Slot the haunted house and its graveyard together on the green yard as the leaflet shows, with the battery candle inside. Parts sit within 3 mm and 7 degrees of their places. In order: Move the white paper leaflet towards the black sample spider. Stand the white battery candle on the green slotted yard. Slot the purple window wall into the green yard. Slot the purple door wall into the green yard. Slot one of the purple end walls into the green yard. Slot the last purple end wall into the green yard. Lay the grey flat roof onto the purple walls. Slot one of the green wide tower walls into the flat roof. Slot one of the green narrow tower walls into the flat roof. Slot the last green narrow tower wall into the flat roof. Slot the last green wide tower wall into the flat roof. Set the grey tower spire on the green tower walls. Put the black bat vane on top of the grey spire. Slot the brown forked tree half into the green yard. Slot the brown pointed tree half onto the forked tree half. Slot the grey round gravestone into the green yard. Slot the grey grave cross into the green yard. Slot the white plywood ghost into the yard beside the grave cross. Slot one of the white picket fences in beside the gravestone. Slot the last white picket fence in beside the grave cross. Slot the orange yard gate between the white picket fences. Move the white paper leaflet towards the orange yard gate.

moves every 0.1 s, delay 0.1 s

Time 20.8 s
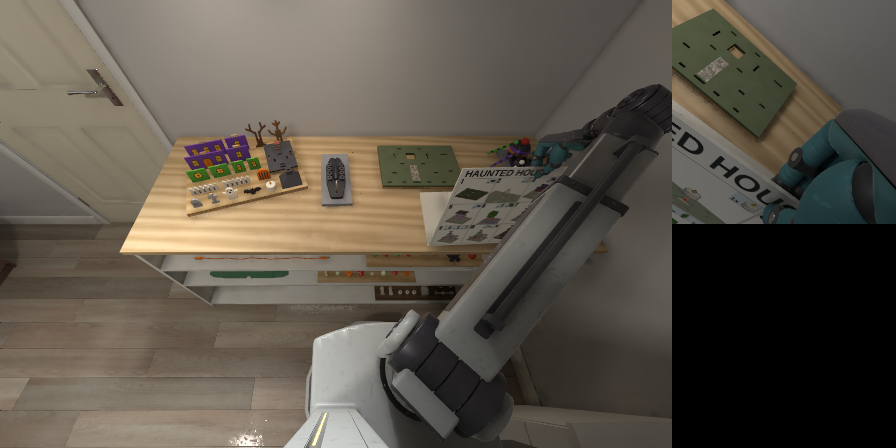C557 R638621368500598480496520598000t515541622i524553621m507554623r492529564l483531557e628574334 E500557

R523499500
R523499500
R523499500
R524499500
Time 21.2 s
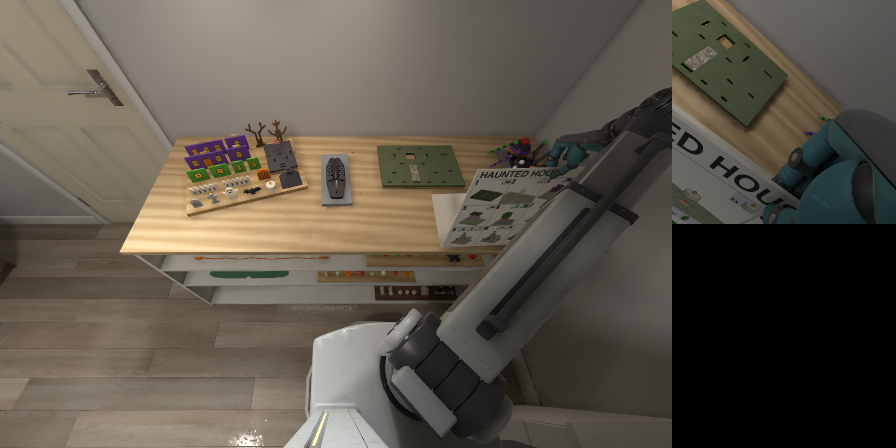C557 R648621368500598480496520598000t515541622i524553621m507554623r492529564l483531557e637574335 E500557

R523499500t503522488
R523499500
R523499499
R523499500
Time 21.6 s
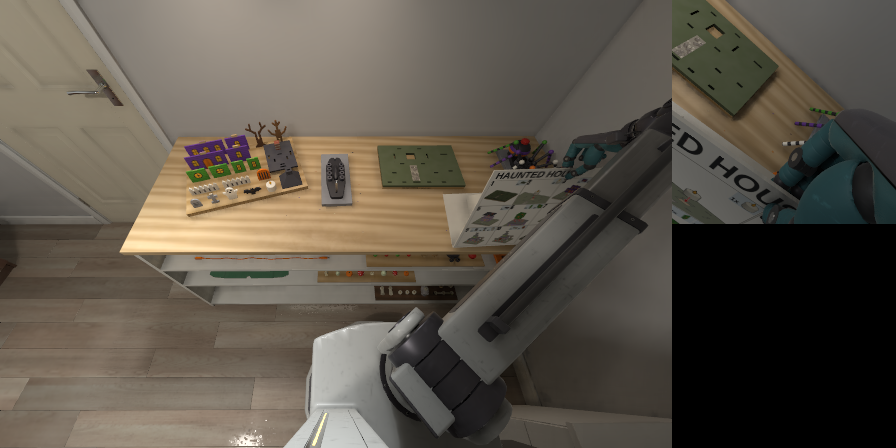C557 R658621368500598480496520598000t515541621i524553621m507554623r492529564l483531557e646573335 E500557

R522499500
R519500500
R515502500
R510505500
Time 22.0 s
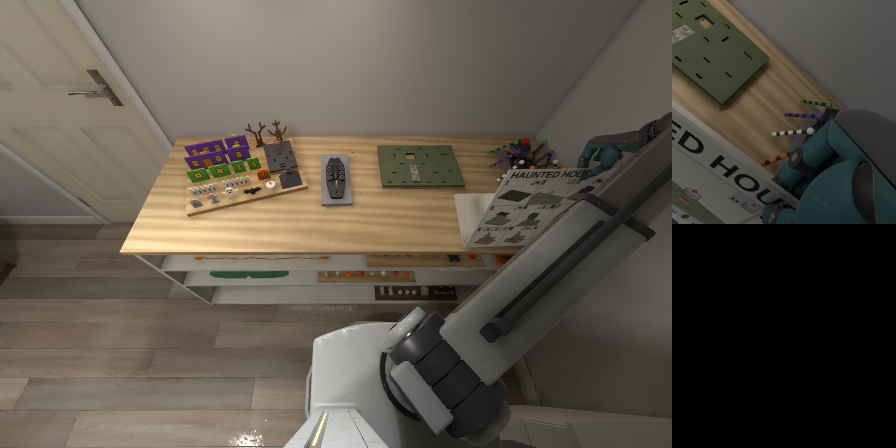C557 R667621367500598480496520598000t515541621i524553621m507554623r492529564l483531557e653573335 E500557

R505506501
R501506501
R499506501
R499506501
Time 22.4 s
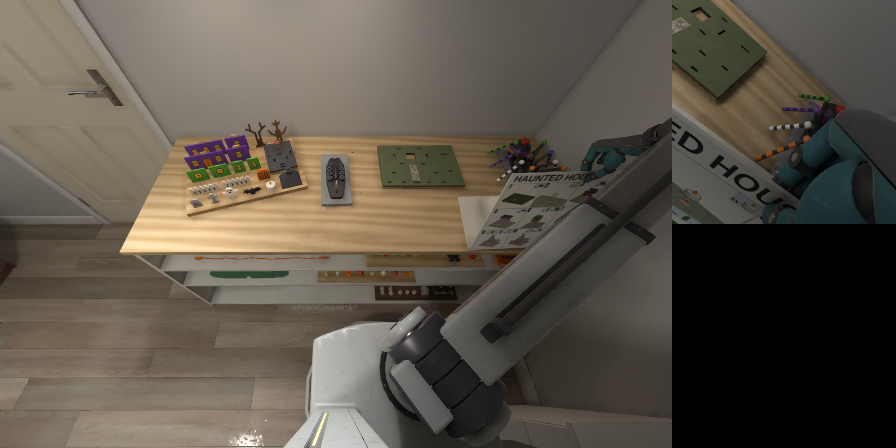C557 R669624367500598480496520598000t515541621i524553621m507554623r492529564l483531557e655576335 E500557

R499506501
R500506501
R500506501
R500506502
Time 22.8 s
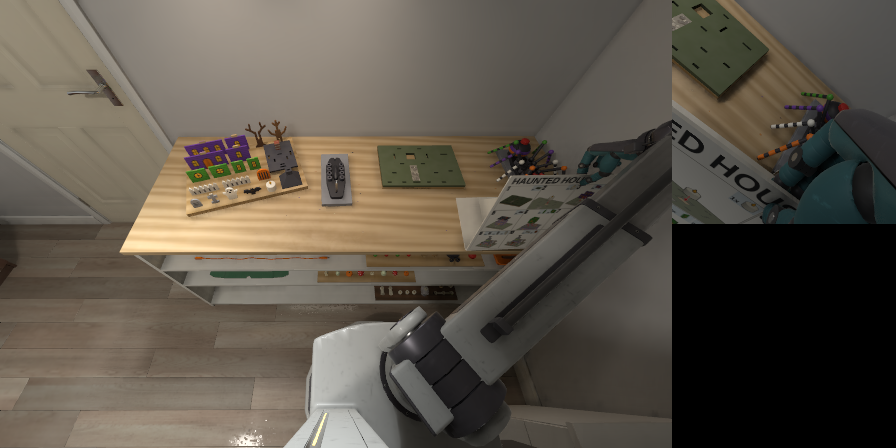C557 R669627367500598480496520598000t515541621i524553621m507554623r492529564l483531557e655579335 E500557

R499505503499500500500
R499504506498500500500
R499504510496500500500
R500503514495500500500t504522489m499488494
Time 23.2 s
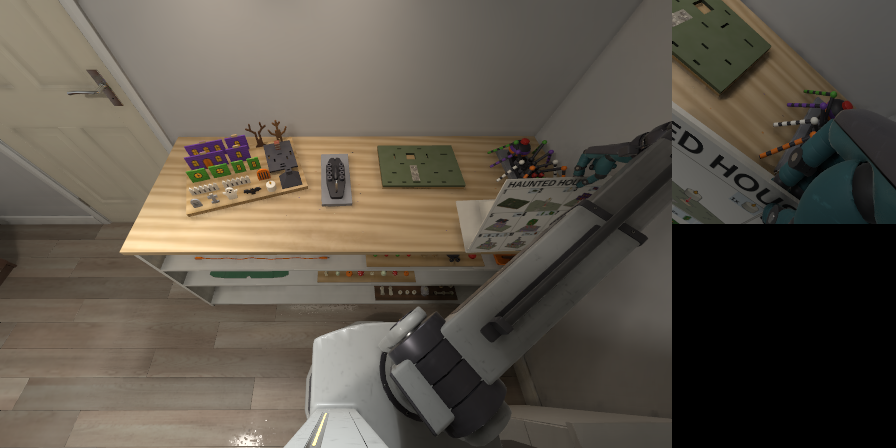C557 R669630368500598478496522598000t515541621i524553621m507554623r492529564l483531557e655580338 E500557

R500504518493500500500
R500504520492500500500
R500505520492500500500m497490495
R500505520493500500500
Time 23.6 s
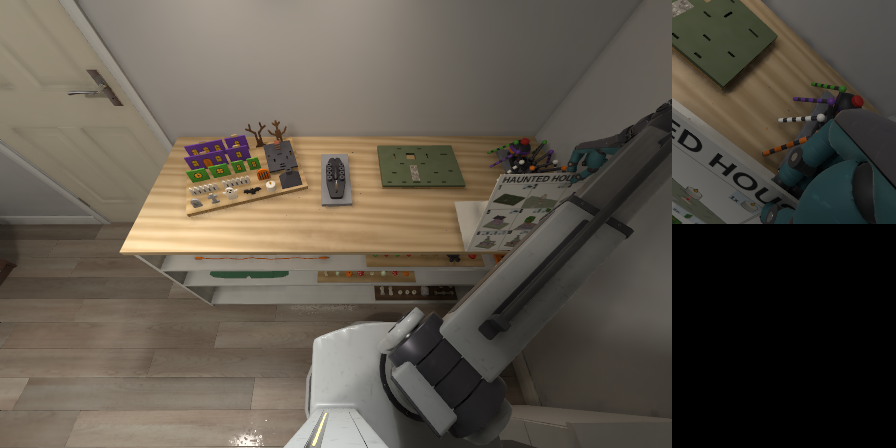C557 R669632375500595468496532595000t517541622i524553621m509553623r492529564l483531557e656580350 E500557

R500506518493500500500
R500506517494500501500
R500506515494500501500
R500506515494500500500
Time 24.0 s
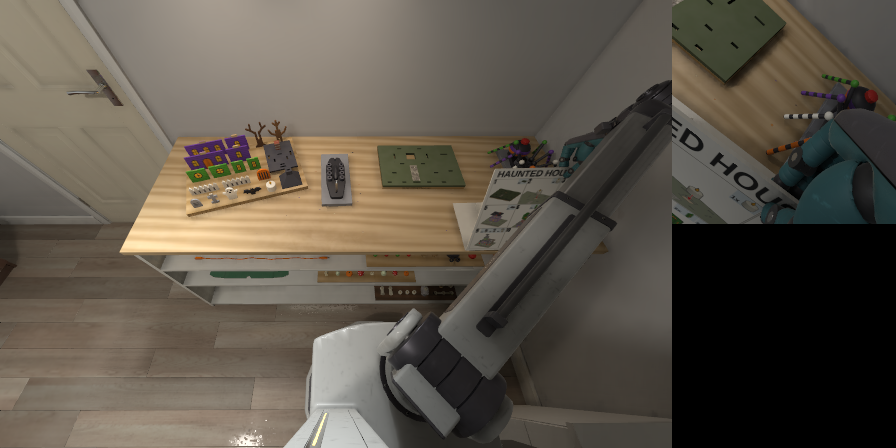C557 R669634382500591460496540591000t517541621i524554621m508554623r492529564l483531557e657582360 E500557

R500506514495500500500
R500505513495500500500
R500504510496500500500
R500503508497500500500
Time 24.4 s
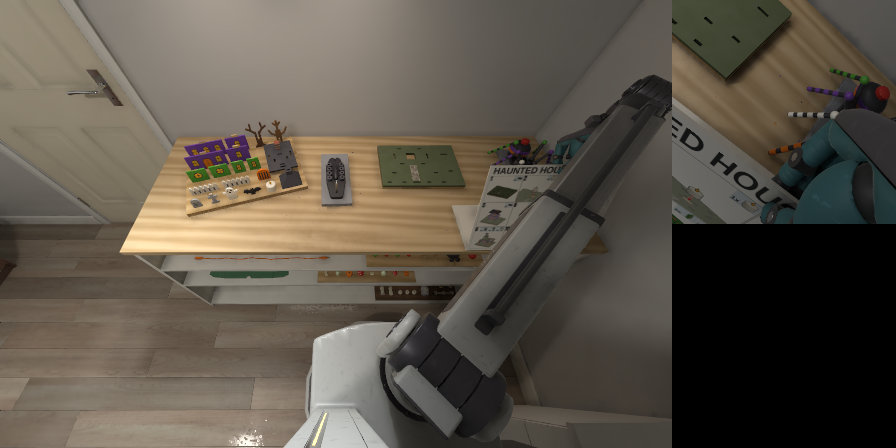C557 R669637387500588452496548588000t517541621i524554621m508554623r492529564l483531557e658583369 E500557

R499501505m498489494
hold
hold
hold
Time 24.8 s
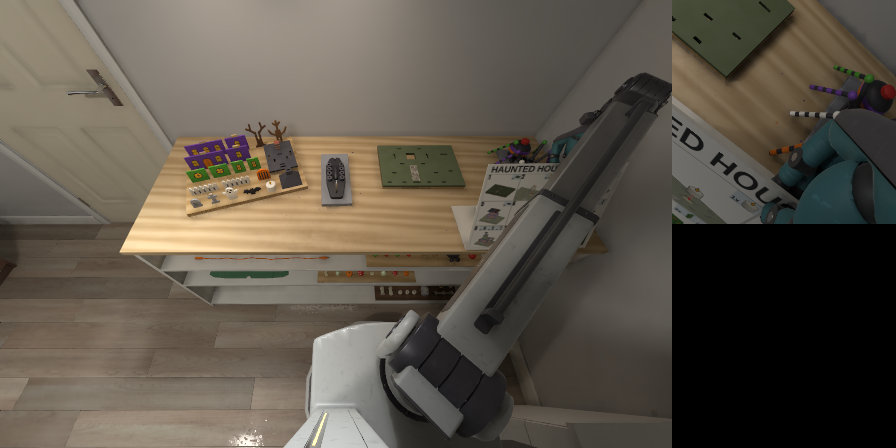C557 R669637388500587451496549587000t517541621i524554621m508553622r492529564l483531557e658584370 E500557

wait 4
Rt501512495i498494498m498495498r500500499
Rt499500500i500499500m499500500r500500501l501500500
Rt500499500i500501500m500501500r499500500l500500499
Rr500500499l499500500
Rt500500499i500501500m501501499r500500499l500500501
Rt500499499l500500501
Rt500495500i500505501m501505500r500500501
Rt499492501i500509502m500509500r500501507l500500505
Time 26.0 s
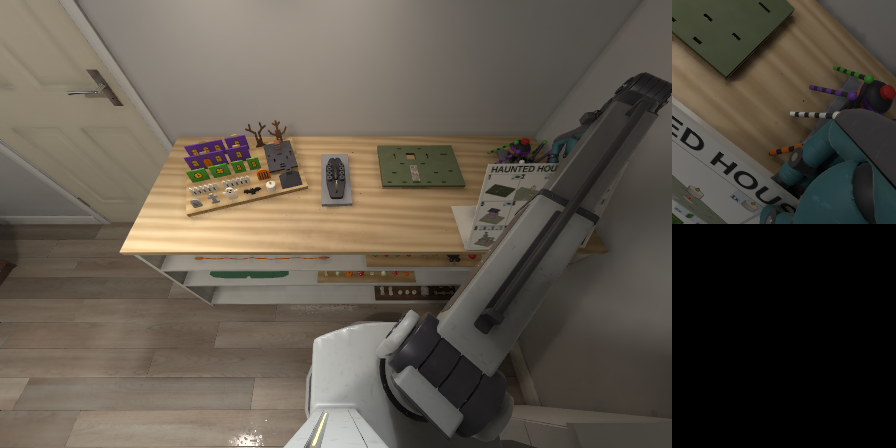C557 R669637388500587451496549587005t516538621i525557622m509557622r492529565l482531557e658584370 E500557

Rt499490501i499513501m499512500r500501506l500501509
Rt499489500i499511500m498511500r499502509l500501507
Rt499488500i499510500m498510500r499501503l500501505
Rt500488500i500509499m499510500r499501503
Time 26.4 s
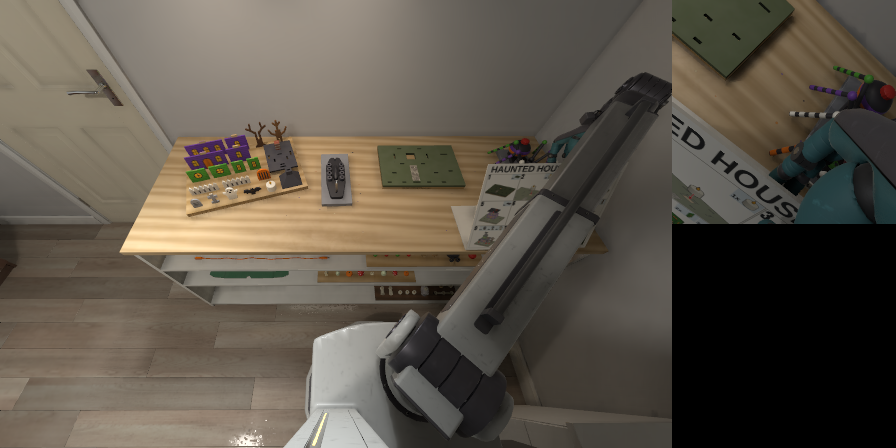C557 R669637388500587451496549587032t515525622i524571624m507571623r492530574l482532565e658584370 E500557

Rt500490500i500509499m499509500r500501503l500501502
Rt500494500i500506499l500501502
Rr500501503l500501505
Rl500500504
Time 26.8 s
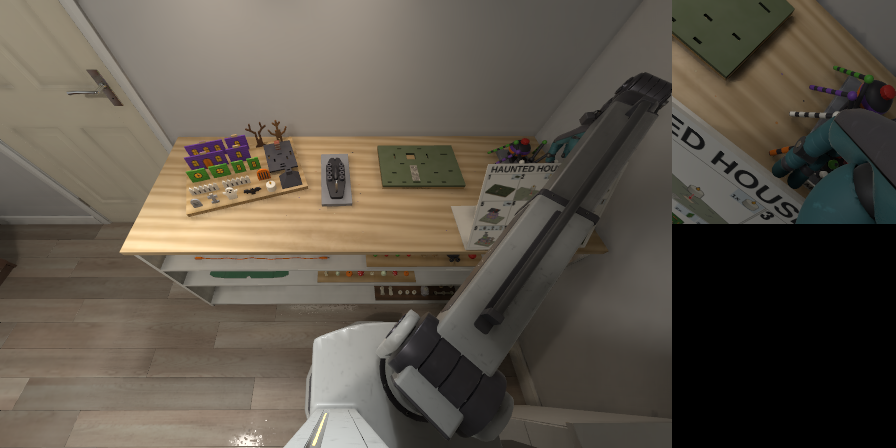C557 R669637388500587451496549587050t515515622i524580623m506580623r491531577l482532568e658584370 E500557

Rr500500501
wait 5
R499496502
R500490506
R500485509
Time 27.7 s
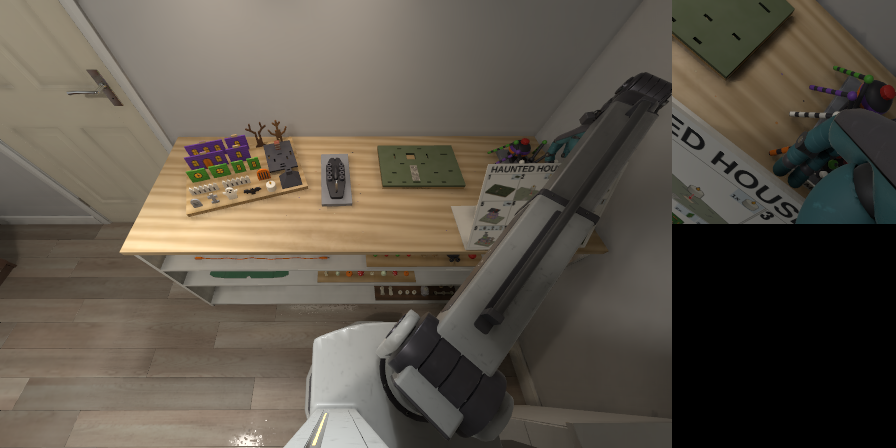C557 R669636388500587451496549587051t515515622i524580623m506580623r491532579l482532570e658582371 E500557

R500482511
R499482511
R499484510
R499489507
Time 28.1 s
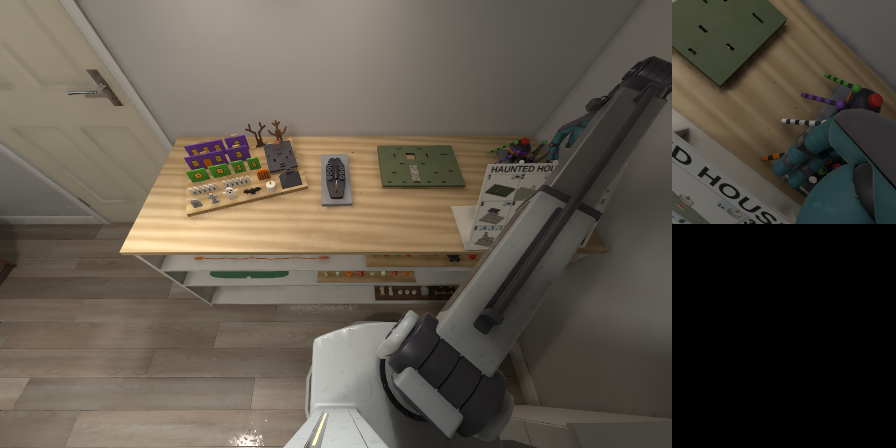C557 R669629393500587451496549587051t515515622i524580623m506580623r491532579l482532570e658576375 E500557

hold
hold
hold
hold
R488502500
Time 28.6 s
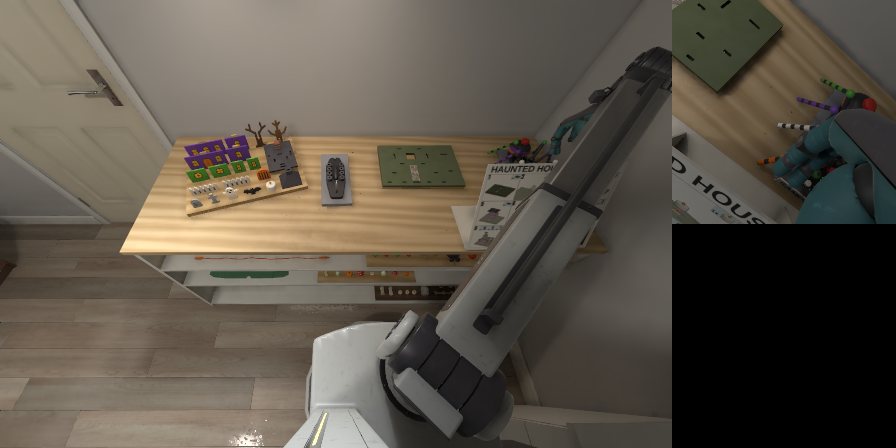C557 R669627394500587451496549587051t515515622i524580623m506580623r491532579l482532570e658575376 E500557

R474504498501500500500
R459507497502500500500
R450509496503500500500
R444510496504500500500
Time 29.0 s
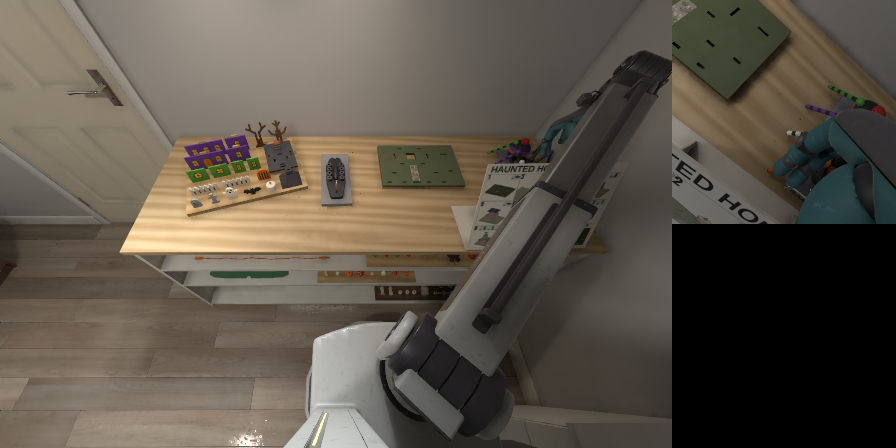C557 R657629392500588453496547588051t515515622i524580623m506580623r491532579l482532570e644577372 E500557

R443510495504500500500
R443509496503500501500
R443510497503500501500
R443510498504500501500
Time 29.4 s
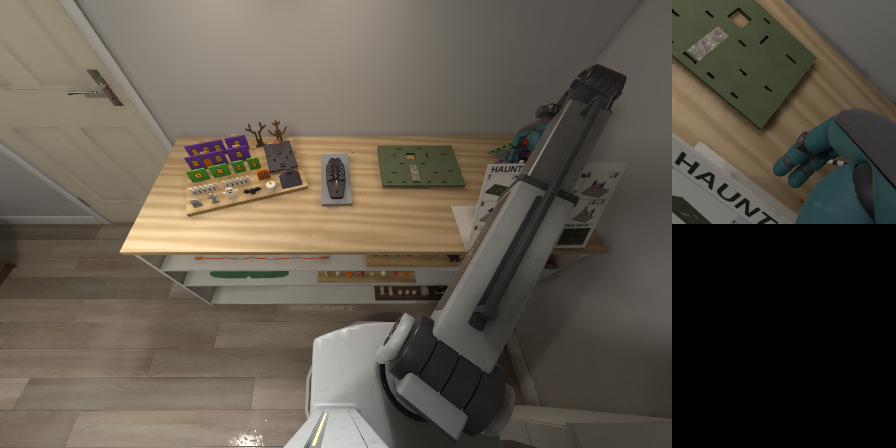C557 R634633390500591458496542590051t515515622i524580623m506580623r491532579l482532570e623582366 E500557

R443510498504500500500
R443510499503500500500
R444510500503500501500
R443510501504500501500
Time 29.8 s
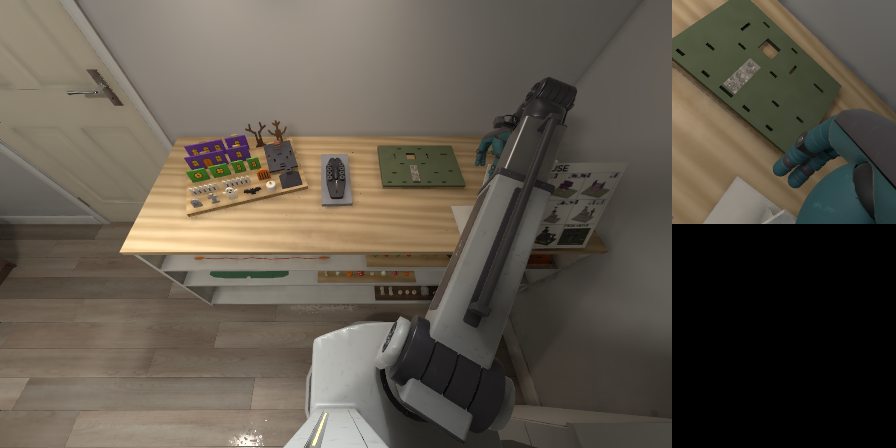C557 R610637389501593462496538593051t515515622i524580623m506580623r491532579l482532570e602586360 E500557

R444510501504500501500
R444510501503500501500
R444510502503500501500
R444510503504499501500
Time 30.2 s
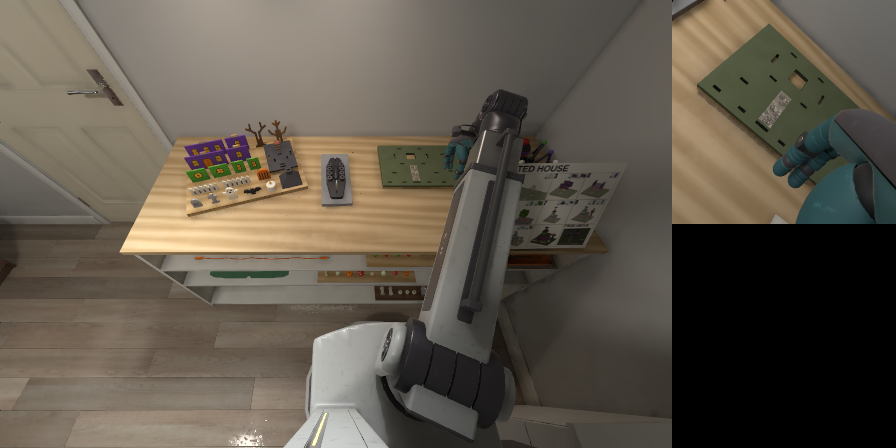C557 R587642389500594467496533594051t515515622i524580623m506580623r491532579l482532570e582591356 E500557

R443511504504499501500
R443511505504500501500
R444510505504500501500
R444510506504500501500
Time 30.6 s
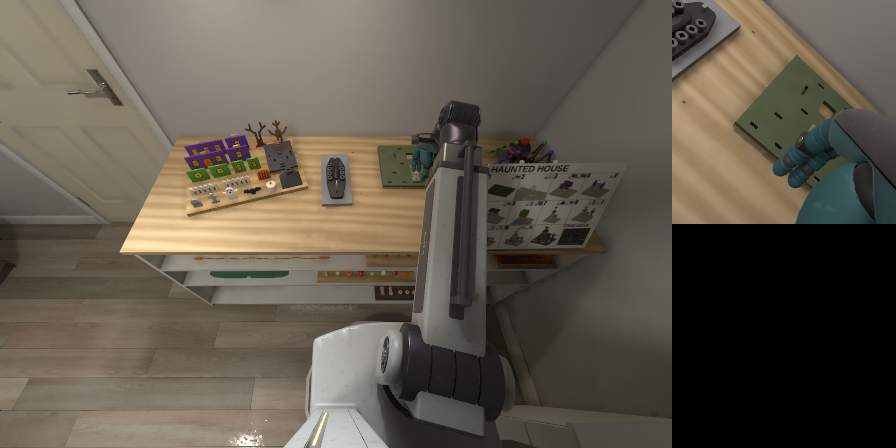C557 R563646390500596472495528596051t515515622i524580623m506580623r491532579l482532570e562595354 E500557

R444510506504500501500
R444510507504500501500
R445510508504500501500
R444510509504500501500
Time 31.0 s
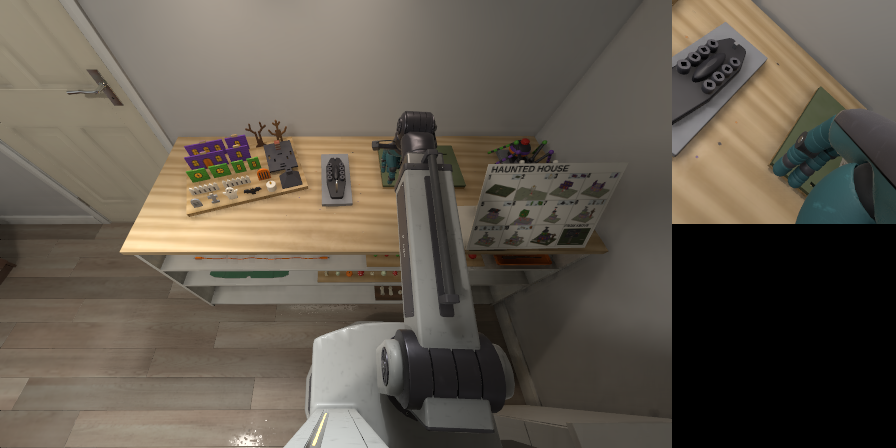C557 R539650393500597477495523597051t515515622i524580623m506580623r491532579l482532570e544599353 E500557

R444510509504500501500
R445511510504500501500
R445510511504500501500
R445510511503500501500
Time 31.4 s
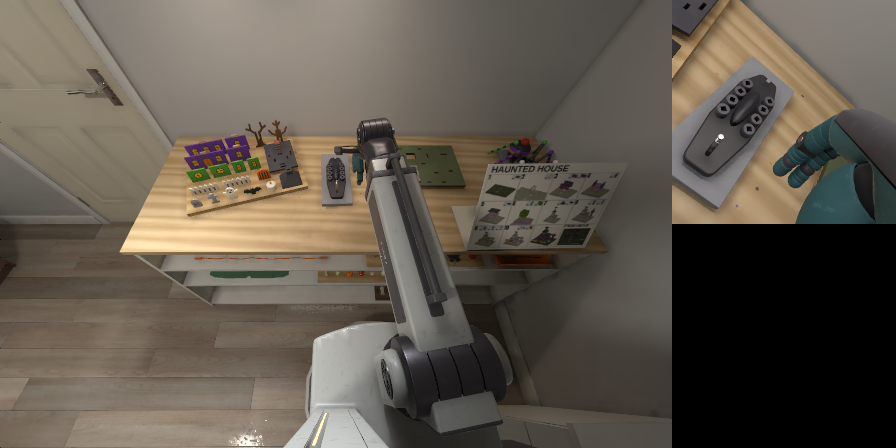C557 R516654396500599483495517598051t515515622i524580623m506580623r491532579l482532570e525603354 E500557

R445510512503500501500
R446510513504500501500
R446510513504499501500
R446510514504499501500
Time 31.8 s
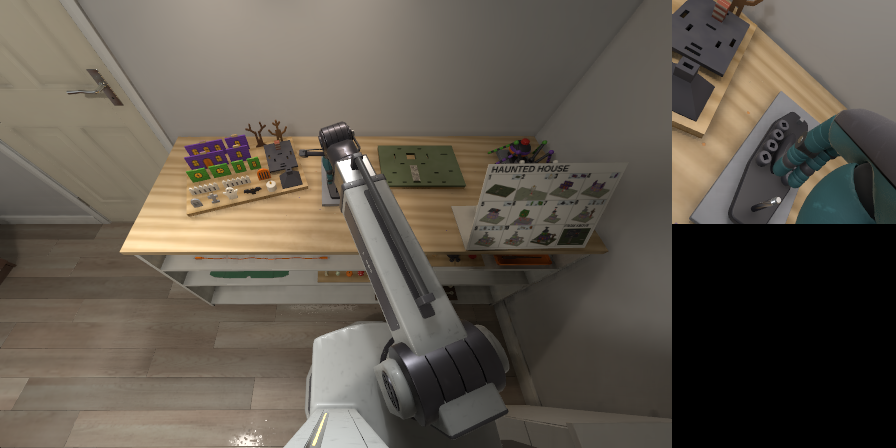C557 R493659401500599488495512599051t515515622i524580623m506580623r491532579l482532570e506607357 E500557

R446509515504500500500
R447510515504500500500
R447510515504500501500
R447509516504500501500
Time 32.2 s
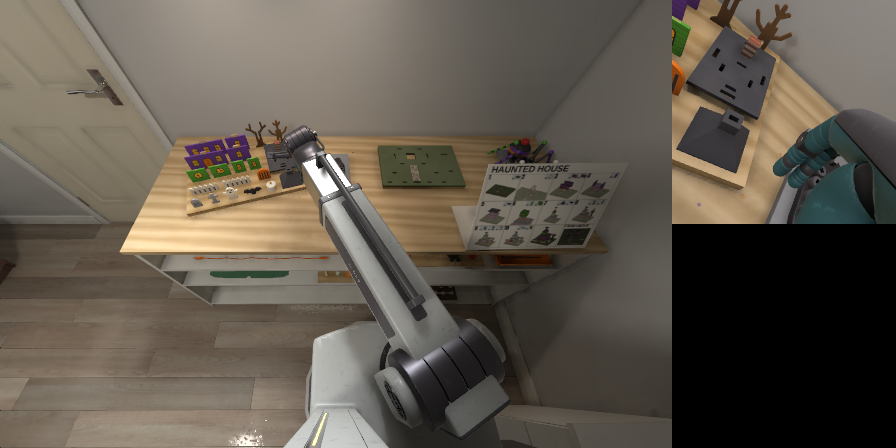C557 R470663406501600493494507600051t515515622i524580623m506580623r491532579l482532570e486611362 E500557

R448509517504500501500
R451509516504500501500
R456509514503500501500
R469511510502499501500
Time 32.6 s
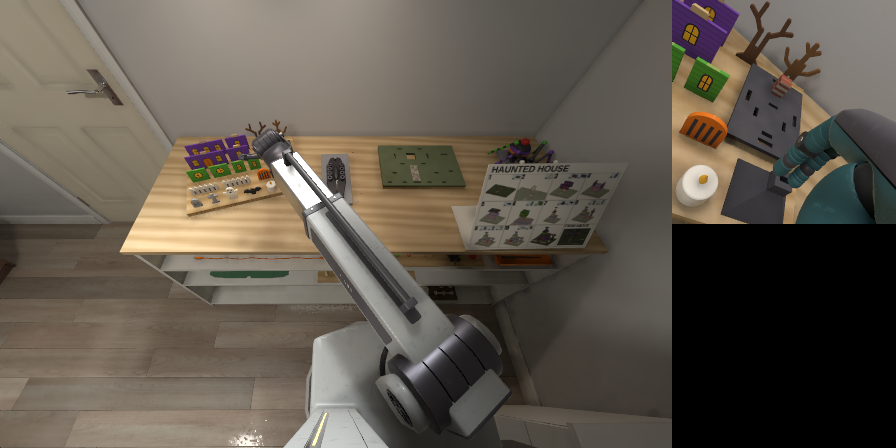C557 R448667412500600498494502600051t515515622i524580623m506580623r491532579l482532570e467616367 E500557

R482513507
R494512503501500501500
R499509502
hold
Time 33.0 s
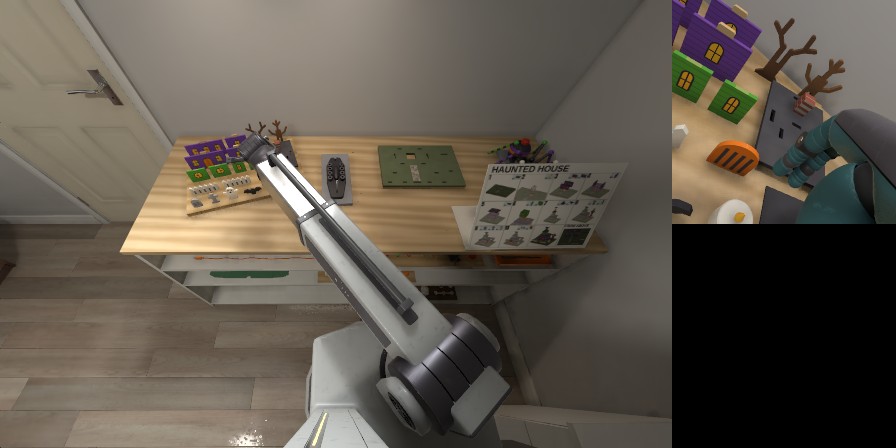C557 R441672414500600500494500600051t515515622i524580623m506580623r491532579l482532570e463620368 E500557

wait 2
R501500500
hold
R502500500
R503500500
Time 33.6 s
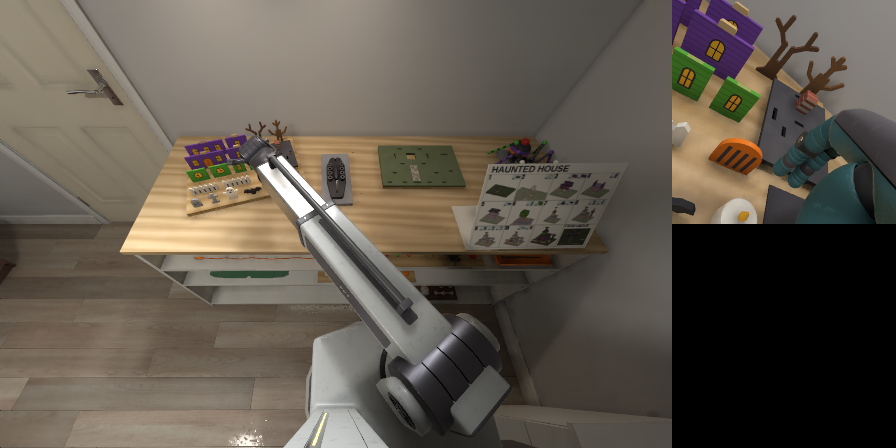C557 R441673414499600500494500600051t515515622i524580623m506580623r491532579l482532570e463620368 E500557

hold
hold
hold
Rt506501500i497501500m497495501r500497494l501498495
hold
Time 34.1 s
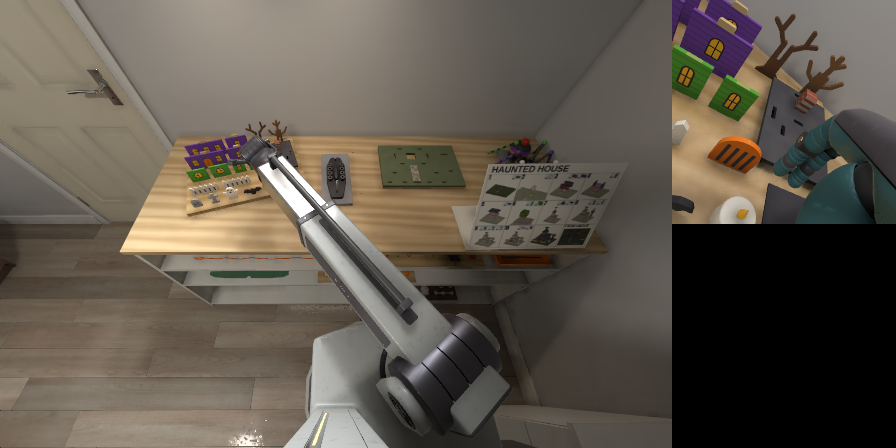C557 R442673414499600500494500600050t516515622i523581623m505579623r491531577l482532569e464621368 E500557

Rm498490498r500497494l501498496
Rm501490497r500497495l501499498
Rm501490497r500497495l501499499
Rm501490496r500498496
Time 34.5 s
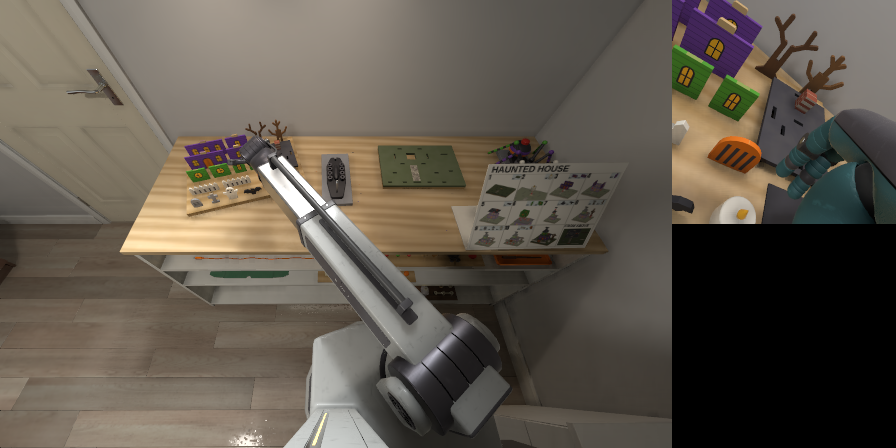C557 R442673414499600500494500600044t521516622i521581623m504567621r492527571l483529564e464621368 E500557

Rm500490496
Rm500490496
Rm500491495
Rm500491495
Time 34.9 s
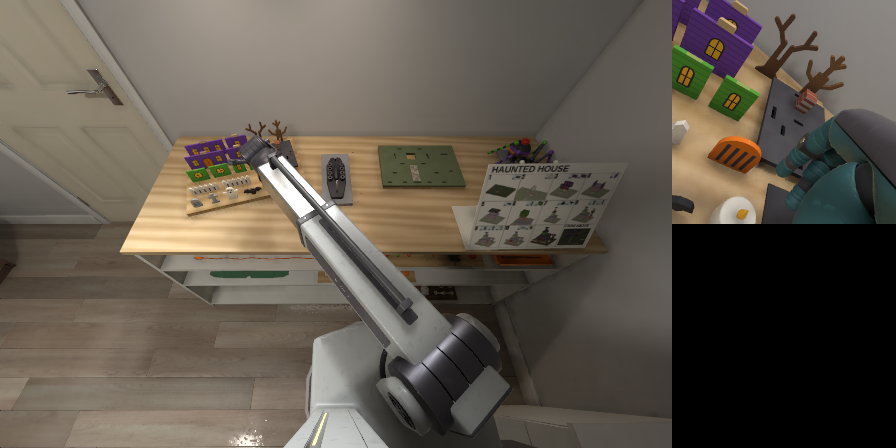C557 R442673414499600500494500600037t521516622i521581623m505555615r492526570l483529563e464621368 E500557

Rm500491494
Rm501492494
R500502501m501486487
R500510502500500499500m502487487
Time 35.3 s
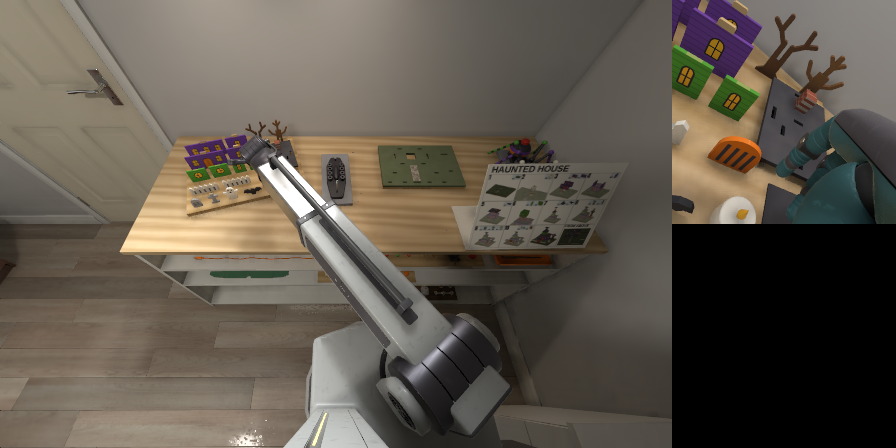C557 R442673414499600500494500600031t521516622i521581623m506542606r492526570l483529563e463621368 E500557

R500519502m501488486
R500524502m499490485
R500525501m499494487
R501524501m499497490
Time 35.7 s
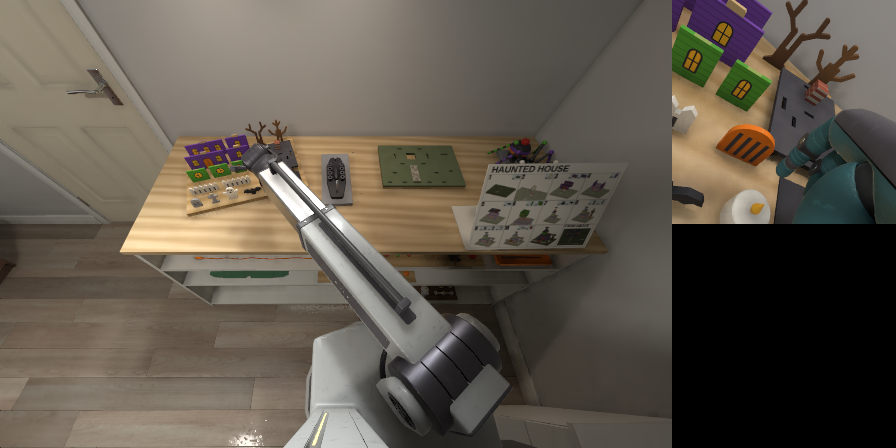C557 R441682415500600500494500600024t521516622i521581623m506528587r492526570l483529563e463628369 E500557

R501521500m500500492
R501513501m500501493
Rm500501493
Rm500501494
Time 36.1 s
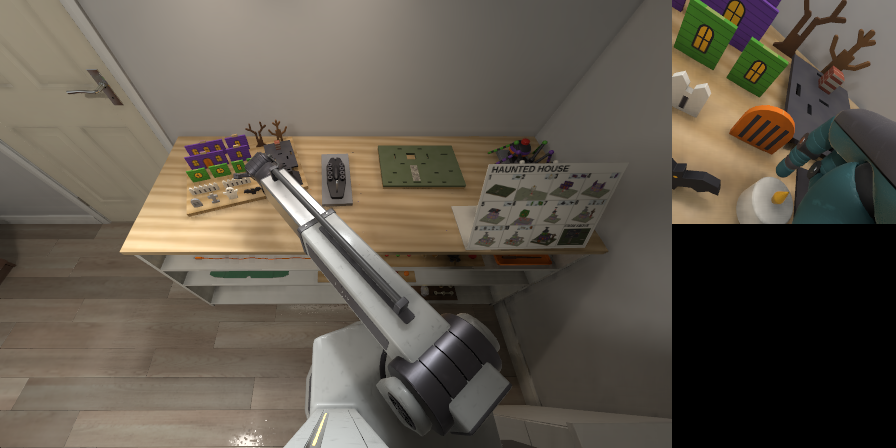C557 R441688415500600500494500600024t521516622i521581623m506528577r492526570l483529563e463633369 E500557

hold
Rt499505500i500494500
Rt499511500i500489500
hold
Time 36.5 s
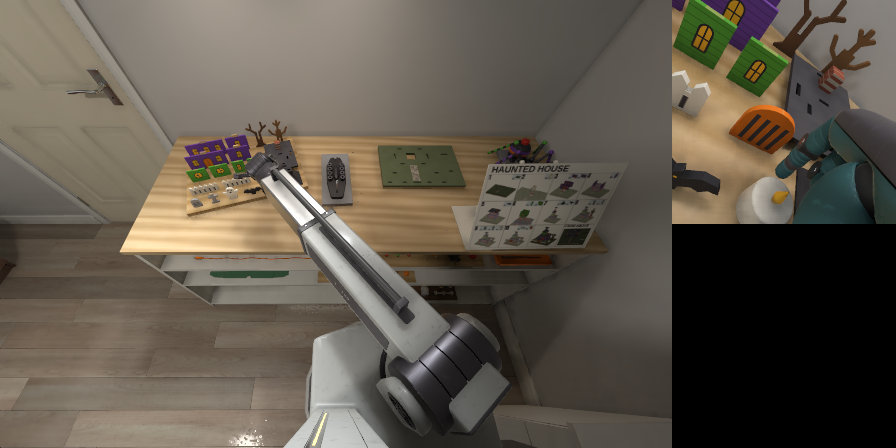C557 R441688415500600500494500600017t520520622i521576623m506529574r492526570l483529563e463633369 E500557

hold
Rt500505500i501496500
Rt500507499i501493499
Rt500510498i501491499
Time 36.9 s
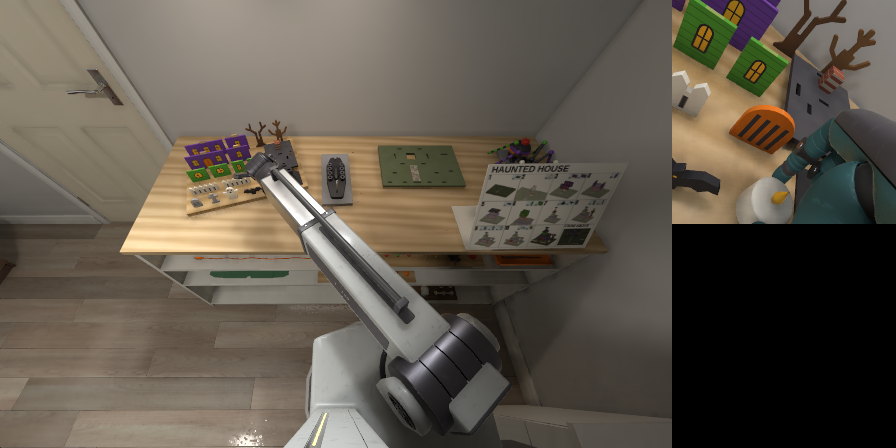C557 R441688415500600500494500600011t520524623i522573623m506529574r492526570l483529563e463633369 E500557

Rt500511497i500489498
Rt500513497i499487498
Rt501514496i498485497
hold
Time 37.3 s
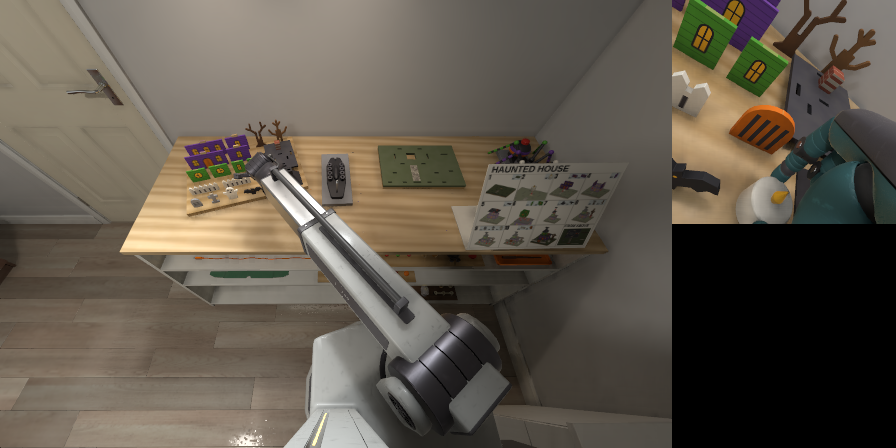C557 R441688415500600500494500600010t519525623i522572623m506529574r492526570l483529563e463633369 E500557

hold
R501488500
R501474500
R502462501
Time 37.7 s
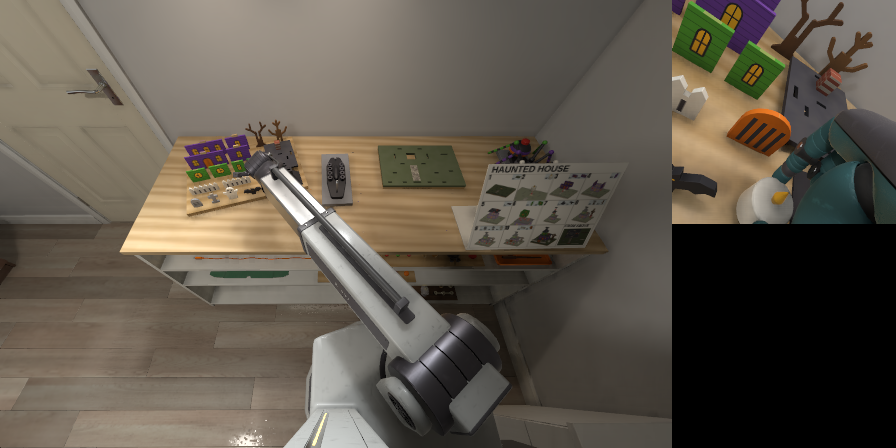C557 R441683415500600500494500600010t519525623i521572623m506529574r492526570l483529563e463629368 E500557

R505457502
R516458505
R529464509
R542479513
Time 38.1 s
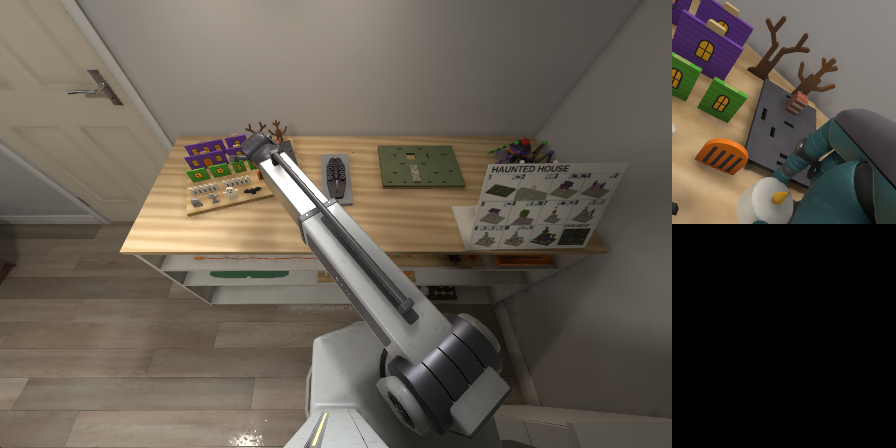C557 R447666417500600500494500600010t519525623i521572623m506529574r492526570l483529563e468615370 E500557

R551495516
R555503518
R556505518500501500500
R557506518
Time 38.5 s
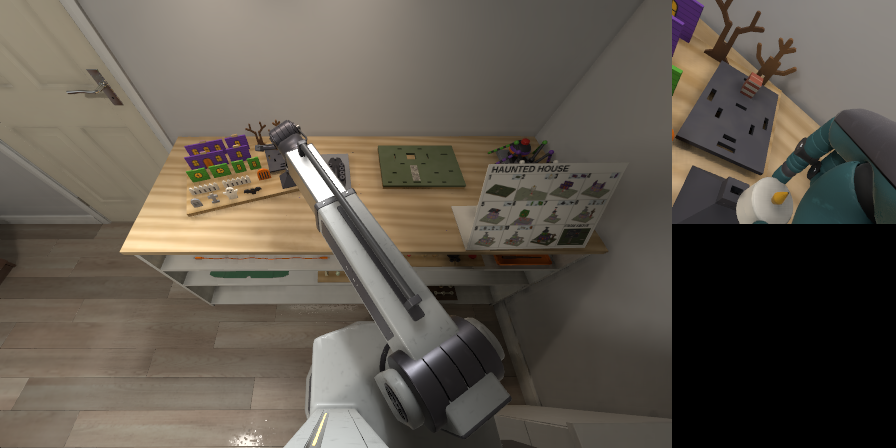C557 R469666424500600500494500600010t519525623i521572623m506529574r492526570l483529563e487615375 E500557

R556506518
R555506518
R556506518500501500500
R556506518
